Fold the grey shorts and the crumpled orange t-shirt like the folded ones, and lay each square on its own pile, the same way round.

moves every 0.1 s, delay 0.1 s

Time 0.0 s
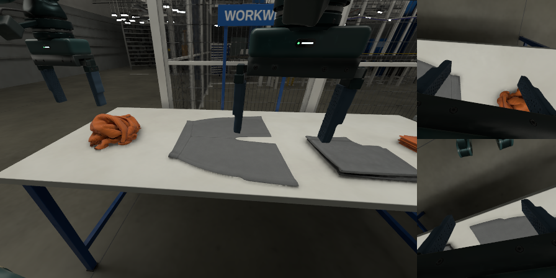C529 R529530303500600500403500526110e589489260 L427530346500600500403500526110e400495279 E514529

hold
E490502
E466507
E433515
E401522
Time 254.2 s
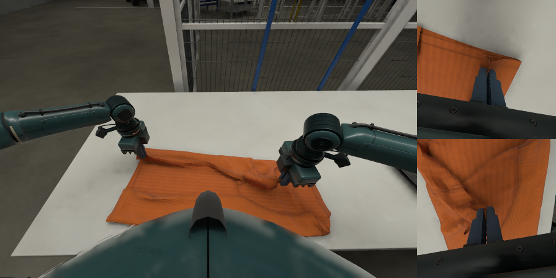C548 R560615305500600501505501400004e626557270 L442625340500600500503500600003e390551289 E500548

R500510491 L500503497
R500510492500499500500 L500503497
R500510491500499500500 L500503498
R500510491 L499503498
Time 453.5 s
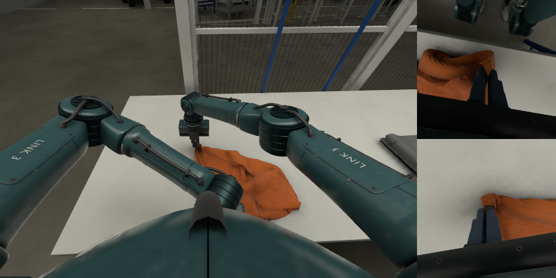C548 R491635359500600500600500500003e540559306 L509625278500600500400500501007e444556311 E500548

L514498497
L513498498
L512498499
L511498498
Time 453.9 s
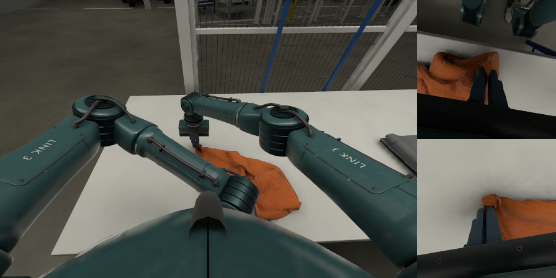C548 R491636359500600500600500500003e540559306 L515624277500600500400500501007e450556310 E500548

L510499498
L509499499
L506499499
hold
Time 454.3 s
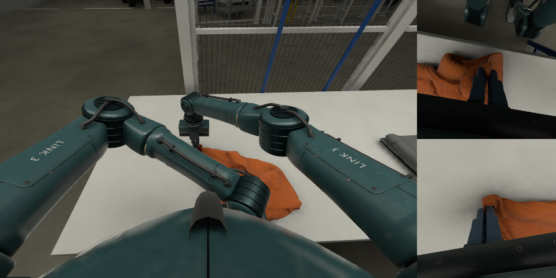C548 R491636359500600500600500500003e540559306 L520624277500600500400500501007e454556310 E500548

hold
hold
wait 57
R499500505503501500500 L501499499
R499500509506501500500 L503499498
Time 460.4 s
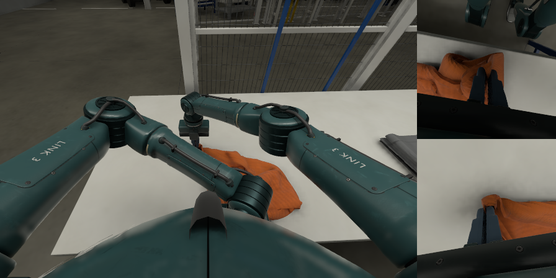C548 R491636359500600500600500500003e540559306 L520624277500600500400500501007e455556310 E500548

R499500511508500500500 L504498498499500499509
R500500513509500500500e505495502 L504498498
R499500513509500501500e504495503 L504498498500500500500
R499500512509500500500 L504498499501500500497
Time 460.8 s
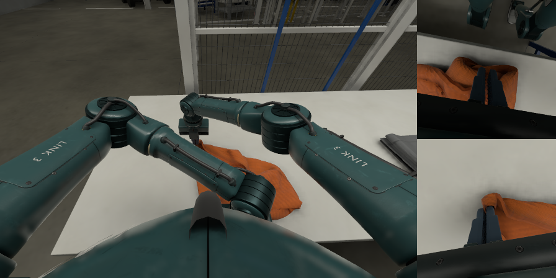C548 R490635364500599512600500499003e541558307 L522623276500600500400500501006e456556310 E500548

R499499510508500500500 L504498500500500500500
R499500508506500500500 L503499500
R500500505
R500500502501500500500
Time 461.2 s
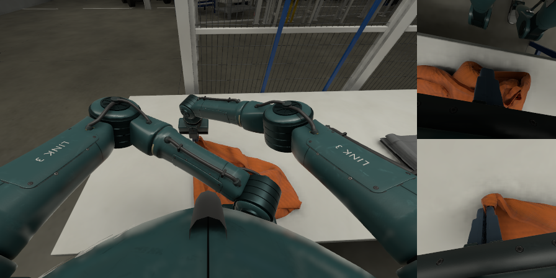C548 R490635368500598522600500499003e542557307 L524622276500600500400500501000e457556310 E500548

hold
hold
L500500500
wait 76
L495499506500500500508
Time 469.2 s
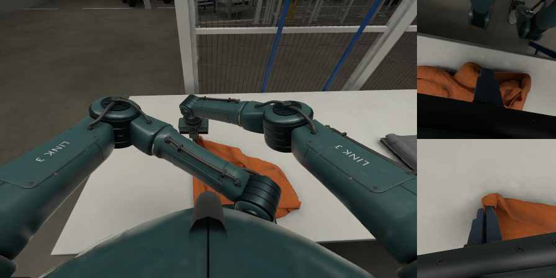C548 R490635368500597522600500499003e542557307 L524622275500600500400500501000e458556309 E500548

L490498512500500500511
L487498514
L485498514500500500510
L483497513
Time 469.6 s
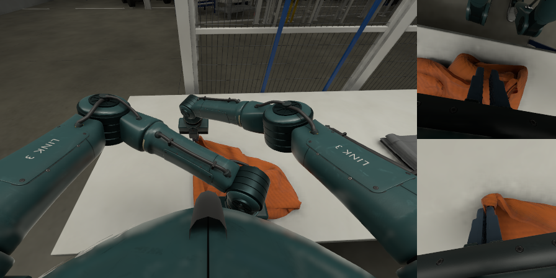C548 R490635368500597522600500499003e542557307 L519621280500600500400500500015e453555310 E500548

L481497513500500500505
L479498514
L476497514500500500506
L473497513
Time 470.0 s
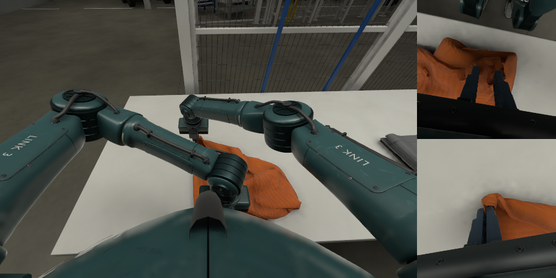C548 R490635368500597522600500499003e542557307 L510620287500600500400500501028e442553311 E500548

L471497513500500501507
L471498510
L471498508e468492494
L471499505e470490493
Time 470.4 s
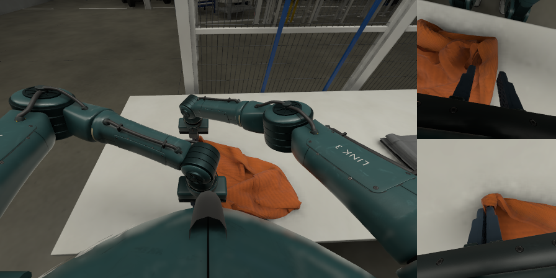C548 R490635368500597522600500499003e542557307 L498619291500600500400500501037e428550310 E500548

L472500503500500500504
L474500502
L476500502
L478500501
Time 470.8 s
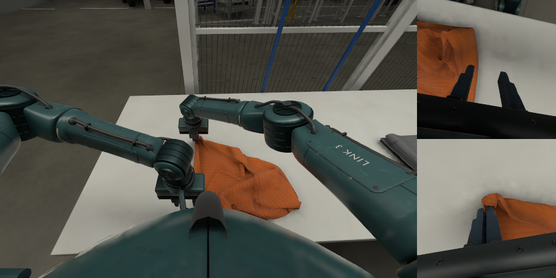C548 R490635368500597522600500499003e542557307 L486619293500600500400500501041e415547306 E500548

L479500501500500500504
L481500501
L483500501
L490500500
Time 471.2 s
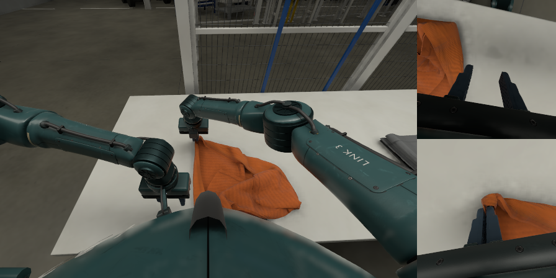C548 R490635368500597522600500499003e542557307 L477619294500600500400500501045e405546301 E500548

hold
hold
L500500500
hold
hold
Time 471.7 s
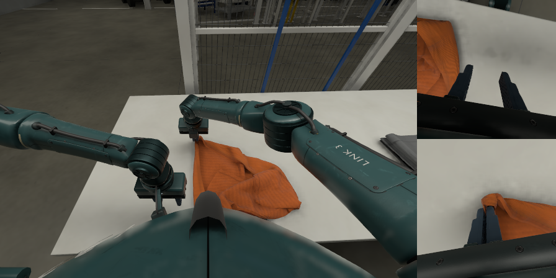C548 R490635368500597522600500499003e542557307 L475619294500600500400500501045e402546299 E500548

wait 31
R500500500500500500510
R500500500500500500506
R499500500500500500512
hold
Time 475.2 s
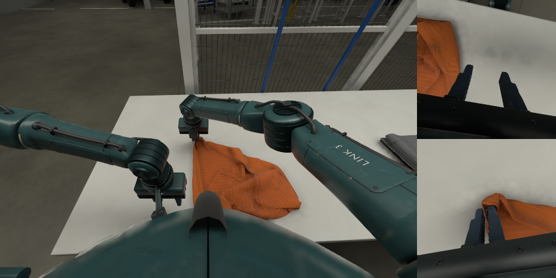C548 R490635368500598522600500499008e542557307 L475619294500600500400500501045e402546299 E500548

R499499500500500500509
hold
R500498500500500500509
hold
